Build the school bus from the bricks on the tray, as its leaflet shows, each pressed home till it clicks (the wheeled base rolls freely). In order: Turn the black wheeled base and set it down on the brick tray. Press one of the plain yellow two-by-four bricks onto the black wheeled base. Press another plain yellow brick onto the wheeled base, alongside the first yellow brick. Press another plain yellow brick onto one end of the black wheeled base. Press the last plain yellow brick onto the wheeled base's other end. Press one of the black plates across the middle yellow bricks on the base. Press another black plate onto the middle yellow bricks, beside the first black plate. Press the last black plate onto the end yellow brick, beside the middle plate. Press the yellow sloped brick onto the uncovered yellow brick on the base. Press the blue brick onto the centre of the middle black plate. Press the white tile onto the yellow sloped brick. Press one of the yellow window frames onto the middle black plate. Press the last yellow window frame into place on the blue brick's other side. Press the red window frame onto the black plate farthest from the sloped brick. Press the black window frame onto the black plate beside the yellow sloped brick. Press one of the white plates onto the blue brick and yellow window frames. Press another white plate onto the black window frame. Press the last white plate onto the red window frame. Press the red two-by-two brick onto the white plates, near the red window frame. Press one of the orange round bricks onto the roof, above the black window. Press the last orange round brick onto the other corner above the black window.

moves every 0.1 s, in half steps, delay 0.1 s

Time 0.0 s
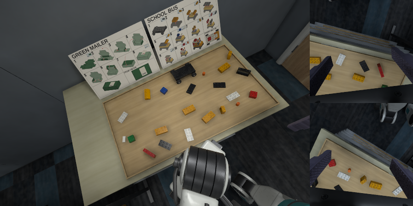C565 R597638291500600500430500428128e669591285 L505633249500600500430500428128e488579177

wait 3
R501500502499502502500
R503500503497504503500
R505500504496506505500e514512496
R507500506496506507500
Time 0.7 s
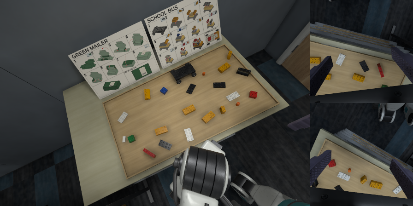C565 R597638291498600499429498430128e670592286 L505633249500600500430500428128e488579177

R507500506496508507500e518516495
R507502506493510508500e519516493
R505504506491508510500e520524496
R505504506490508512500e519530499
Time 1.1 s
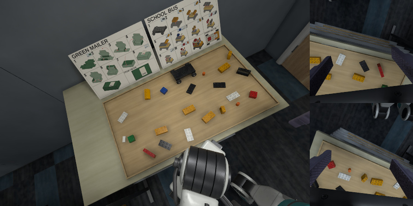C565 R599638293491599494425490435128e674596284 L505633249500600500430500428128e488579177

R502504507490510512500e519532499
R501506504490508514500e516536501
R499508504488508513500e516540503
R495508503487506515500e512540503
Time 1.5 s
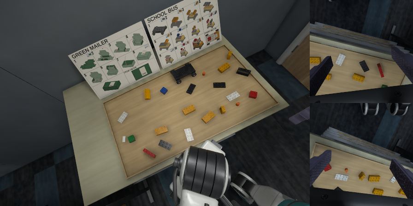C565 R599639294480597487423477441128e678604284 L505633249500600500430500428128e488579177

R491508502485506514500e508544507
R485508500485504514500e501542511
R480508498485500514500e495544515
R476508495485498514500e492548519
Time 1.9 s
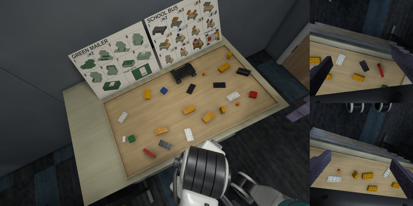C565 R596641294469592477424461447128e679614286 L505633249500600500431500428128e488579177

R471508493485498514500e487544523
R465504490486494513500
R460502486486492511500e471538529
R456502485487490509500e464530529 Le501498498
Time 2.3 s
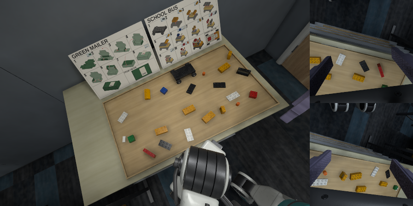C565 R589642292460585466431448450128e676624291 L505633249500600500430500428128e488579177

R455498483489488507500e461522532
R452494478492486506500e454516534
R451494475493484504500e451506531 Le501500498
R452490473495484503500e449496531
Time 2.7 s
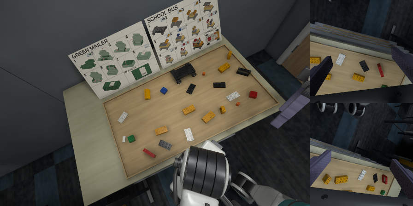C565 R579642288460580455439441448128e667629298 L505633249500600500430500428128e488579177

R452490473498484499500e448486528 Le502498501
R454490472501486496500e446478526 Le502500501
R458488473506486495500e448472520
R464488475508486494500e449460516
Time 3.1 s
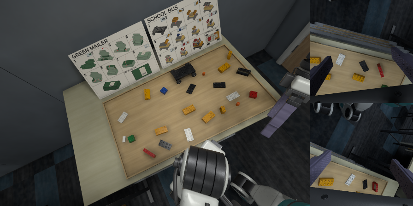C565 R569639282468580450444441441128e654626305 L505634249500600500431500428128e488579177

R468490476509488490500e450454512
R471492479512490489500e456452508
R474492482514492489500e462444501
R477492487515494490500e464438496
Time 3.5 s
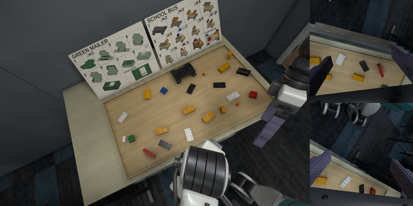C565 R561637277479586454446451432128e643617308 L505633249500600500431500428128e488579177

R482490491518498489500e467440492
R485490495520500489500e472442488
R489492501520500489500e478440483
R493492504518502489500e483442480
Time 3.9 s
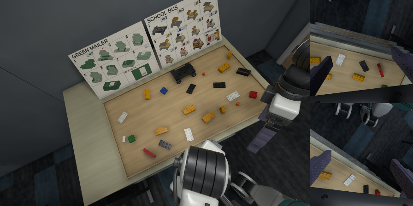C565 R558635275488594467443466425128e635603306 L505634249500600500431500428128e488579177

R493490508519504491500e486444477
R497488512519506491500e491448474
R500488513517508492500e493450473
R500488513517508492500e497454474
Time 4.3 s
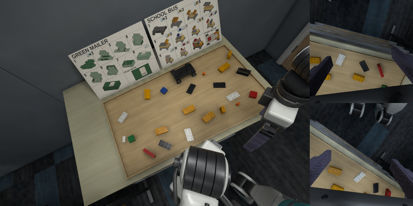C565 R557633277494598481439482423128e632590301 L505634249500600500431500428128e488579177

R502488515516506494500e497460474
R504488516514506496500e499466475
R504488514512508495500e500470477
R502490513511506497500e499474481
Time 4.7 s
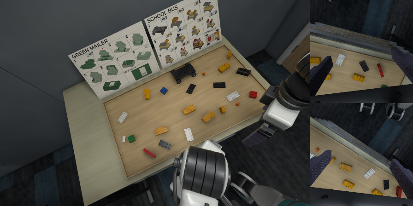C565 R557630280498600492434493425128e631581295 L505634249500600500431500428128e488579177

R503492511509504497500e501478484
R504494507507504498500e500484485
R503494505504504499500
R503496505504502499500
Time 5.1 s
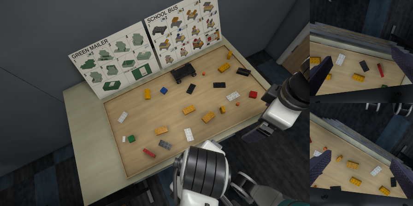C565 R558629282500600499431499428128e631576291 L505634249500600500431500428128e488579177

R501498502
R500500500500500500500
hold
hold
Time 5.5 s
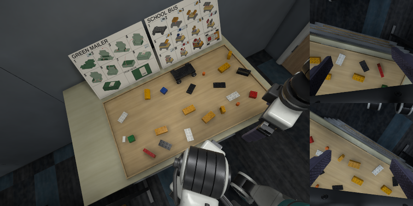C565 R558628283500600500430500428128e631576291 L505633249500600500430500428128e488579177

hold
B507500502
B520500506
B534500510
B546501513
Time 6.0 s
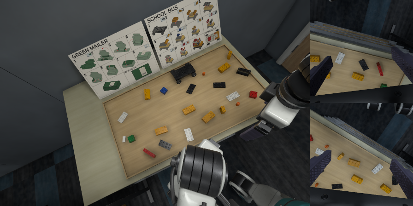C565 R555628285500600500431500428128e628576294 L503633251499600501431500428128e486579179

B554501515
B557501516
B557501516
B553501515
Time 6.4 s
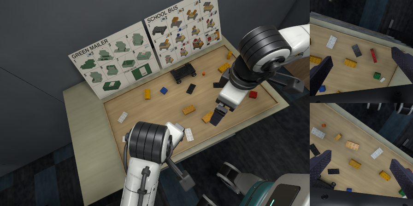C565 R533628299500600500434500425128e606576311 L482633263500600500434500425128e469579190

B544500513
B532500510
B518500506
R503498497
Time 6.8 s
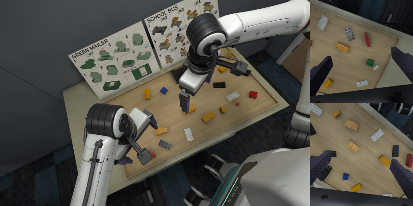C565 R513628311500600500437500422128e586576325 L464634272500600500438500422128e454579198

hold
hold
hold
hold
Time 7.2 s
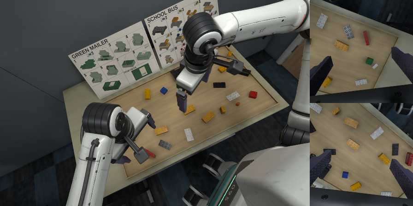C565 R513628311500600500438500422128e584576326 L464633272500600500438500422128e453579199

hold
hold
R500508508500508500460
R499516518500516500460
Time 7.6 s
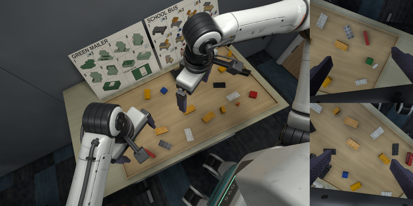C565 R512628311500600500437500422128e585576326 L463633272500600500438500422128e453579199

R499526531500524500460
R501534540500532500460
R500538542500536500473
R498538543500536500500e506510508
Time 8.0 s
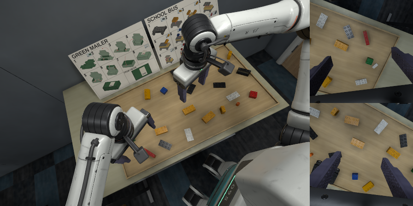C565 R512635318500600500422500437088e586578328 L463633272500600500438500422128e453579199

R498536543500536500500e507508506
R500534544500536500500
R500536542500536500500
R498536541502536501500e501528519
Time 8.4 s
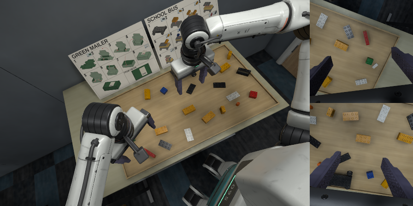C565 R512643328500600499408500461088e587581330 L463633272500600500438500422128e453579199

R498536543502536501500
R498536543500536500500
R500536544500536500500e499528516
R500536542502534501500e501532519
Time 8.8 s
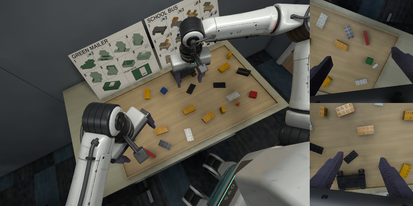C565 R512651337500600500401500489078e586586333 L463633272500600500438500422128e453579199

R498538541502534501500e500522513
R498536541500536500500e499522512
R500536544500536500500e497530516
R500538544500536500500
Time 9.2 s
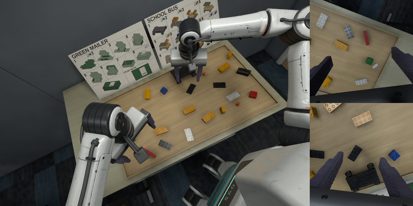C565 R512659347500600500401500516078e586592337 L463633272500600500438500422128e453579199

R498538541502536501500
R498536541502534501500
R498534543500534500500e495528511
R498536543500536500500
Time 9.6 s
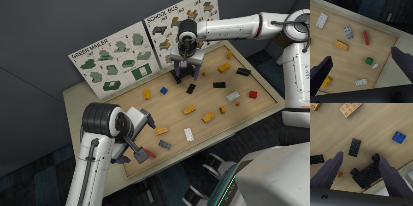C565 R511668356500600500409500542078e585597339 L463633272500600500438500422128e453579199

R500538544502536501500
R498536541502536501500
R498536541500536500500
R498536541500534500500
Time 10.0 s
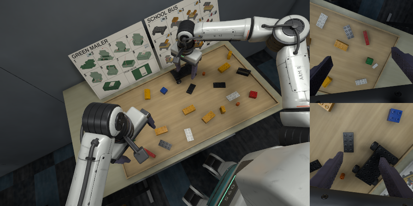C565 R511676366500600500425501566078e582602341 L463633272500600500438500422128e453579199

R500536542502534501500e488526507
R500536544502536501500e488530507
R500536544501536502500
R499534539502534501500
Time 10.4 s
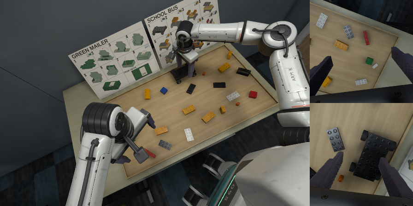C565 R511684375500600500446500584078e578608342 L463633272500600500438500422128e453579199

R498526529500526500500
R498518520500516500500
R499508510502508501500
hold
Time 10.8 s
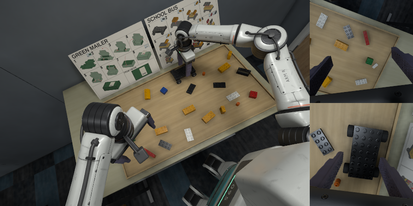C565 R511689381500600500462500592078e574611343 L463633272500600500438500422128e453579199

hold
hold
R497510503 L506512516
R493522504 L511526534
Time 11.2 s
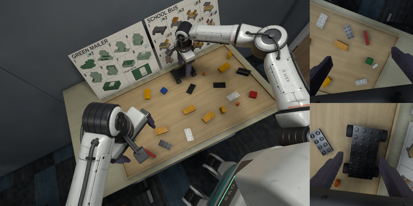C565 R511689381500600500462500592078e575611343 L463634273500600500438500422128e453579199

R493530504 L515544556
R495530503500500500491 L515558569
R498522501 L512568572
R500514500500500500460 L504574570e519538564
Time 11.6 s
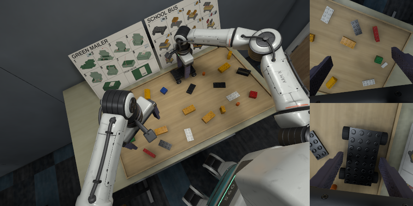C565 R509696382500600500462500592078e572614343 L467644286500600500438500422128e456584210

R500506500500500500460 L493580560e515542555
R500502500500500500460 L481586549e506548543
R500502500500500500490 L468588532e493548529
R500502500500500500490 L457588519e483548514
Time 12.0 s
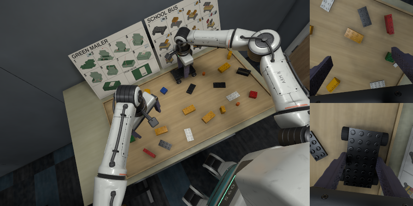C565 R509697382500600500462500592063e572615343 L464663298500600499438500422128e459594223

R500502500500500500490 L445582503e475544501
L443574489e471538492
L454554486
R500498500 L470534489
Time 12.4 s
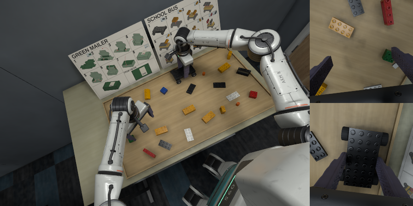C565 R509697382500600500462500592063e572614343 L453680298500600500438500422128e454604224

R502480501 L485514494
R500460500
R500448500
R500448500
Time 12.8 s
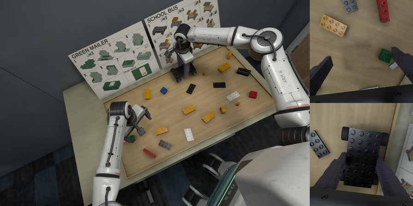C565 R509691382500600500462500592063e573613343 L450683297500600500438500422128e452606222

R500458500 L500500500
R500470500
R500486500
hold
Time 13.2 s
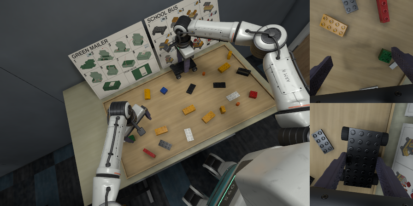C565 R509683382500600500462500592063e573609342 L450683297500600500438500422128e452606222

hold
B499500499
B499500491
B500500477
R504500501 B501500461
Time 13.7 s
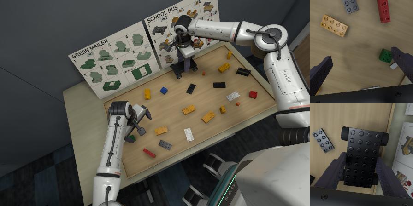C565 R511683382500600500463500593063e574609342 L451683297500600500437500422128e452606223

R504500501 B500500448
L502500501 B500500439
R502498499 L502500501 B500500434
L501500502 B500500434
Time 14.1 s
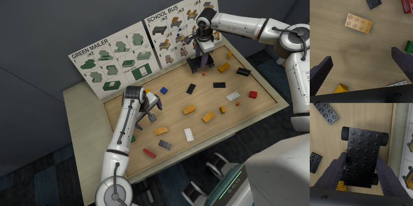C565 R538683387500600500477500597063e594609338 L465683312500600500426500433128e455606239

B500500439
B500500448
L498500499 B500500460
B500500475
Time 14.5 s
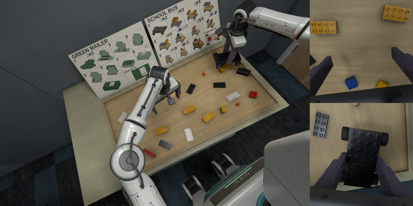C565 R571683387500600500496500600063e617609328 L486683328500600500415500448128e462606257

R496500501 L496500499
hold
hold
L501500498
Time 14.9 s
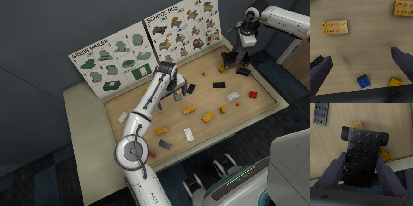C565 R578683387500600500500500600063e622609326 L490683331500600500412500452128e464606261

hold
hold
R498500499 L501500496
R488500492500508500500 L504500480
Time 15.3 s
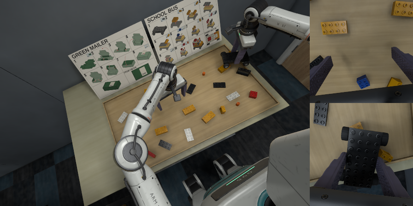C565 R578683387500600500500500600063e622609326 L490683331500600500412500452128e463606261

R474500482500516500500 L510500459
R456498472500524500500 L516500432
R446500465500532500500 L520500410e455464455
R440500462500536500500 L521498402e458462452
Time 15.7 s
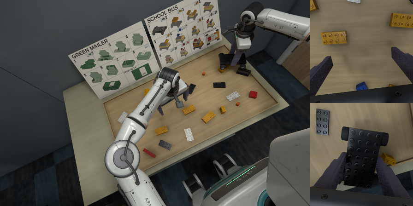C565 R573683383500600500512500599063e620608326 L493683322500600501412500452128e457602256

R440500462499536502500 L524500399e463470456
R440502462499536502500 L524500399e469472457
R440502462500536500500 L523500400e475474459
R441500460500536500500 L523500402e480478463
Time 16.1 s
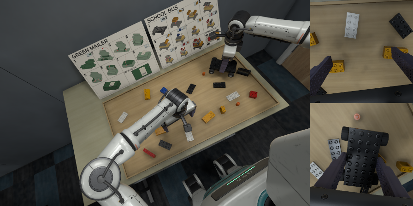C565 R559683375500600500539500592063e616606326 L498683300500600501412500452128e449595246

R441500460500538500500 L521500408e483480466
R440500462499538502500 L517500428e488486476
R440500463499536502500 L510500453e494492486
R440502463500536500500 L504500478
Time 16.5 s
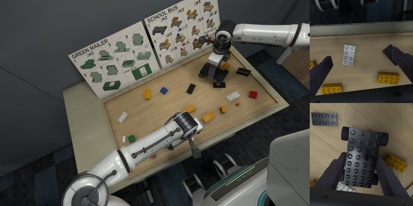C565 R546683366500600500563500577063e609604326 L502683280500600501413500452128e445590238

R440502462500536500500
R440502462500536500500
R440500462499536502500
R441500460499536502500
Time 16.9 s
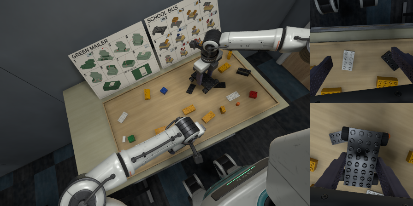C565 R533684357500600500582499557063e599602326 L503683277500600501413500452128e444589237

R440500462500536500500e447486489
R440500462500536500500
R440500462500536500500
R440502462500536500500
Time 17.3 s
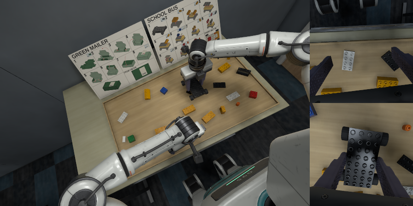C565 R519684349500600500595500532063e588599324 L502683277500600500412500452128e445589237

R440502462500536500500
R440500462499536502500
R440500463501536502500
R440500462500536500500
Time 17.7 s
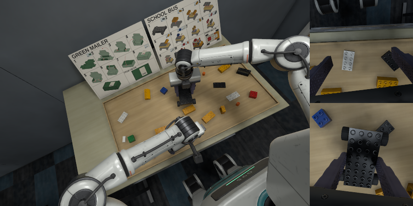C565 R506684340500600500600500504063e576599320 L502683277500600500412500452128e445589237

R440502462500536500500
R440508462499536502500
R444514465499534502500
R458520473500526500500
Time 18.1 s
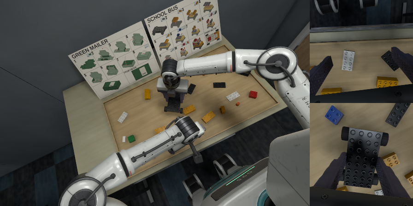C565 R492685331500600500597500476063e564601314 L502683277500600500412500452128e445589237

R474528482500516500500
R488538492502508501500
R496544499
R500536500
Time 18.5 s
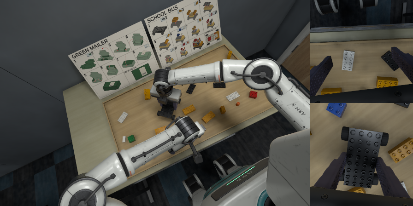C565 R486692327500600500593500462063e557605311 L503683277500600500412500452128e445589237

R500522500
R502508501
hold
hold
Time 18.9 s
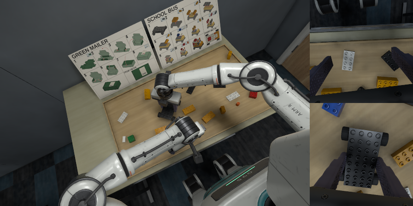C565 R486697327500600500593500462063e556608312 L503683277500600500412500452128e445589237

hold
hold
R502504501500500500510
R502504501500500500505
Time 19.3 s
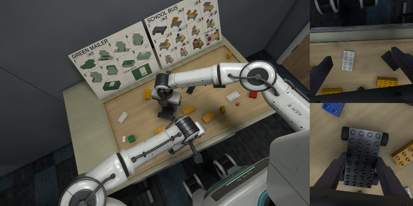C565 R486697327500600500593500462063e556608312 L503683277500600500412500452128e444590237

hold
hold
hold
hold
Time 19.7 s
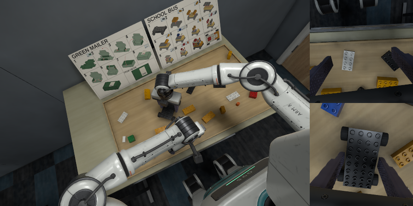C565 R486697327500600500593500462067e556608312 L503683277500600500412500452128e444590237

R499500502500500500505
hold
hold
hold
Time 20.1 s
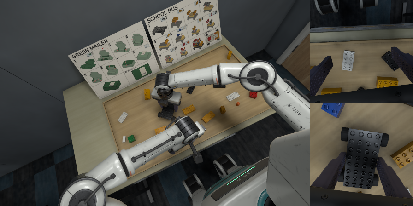C565 R486697327500600500593500462068e556608312 L503683277500600500412500452128e445589237

hold
hold
R498492499
R501474498
R509460505500496500505 L495502503500502500460
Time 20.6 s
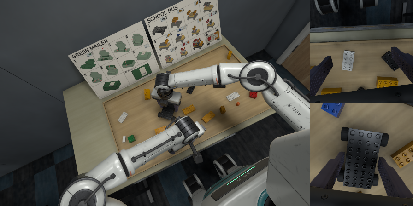C565 R486697327500600500593500462073e556608312 L503683277500600500412500452128e445589237

R536466525500488500500 L477504514500506500460
R564482546500480500500 L456508531500510500460
R581492557500474500500e571476534 L431512549500514500500
R588498561498470499500 L416516559500518500460
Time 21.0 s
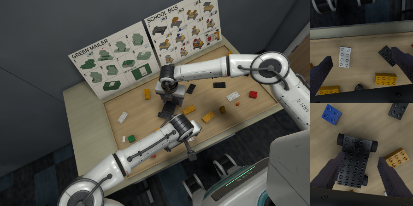C565 R493690333500600501596500471073e564603315 L497684281500600500410500456122e442592236

R590498562498470499500 L409516561500520500477
R590500562501470498500 L417516557499518502500e488522499
R590498562501470498500 L437512544501514502500
R590498562500470500500 L460506528501510502500
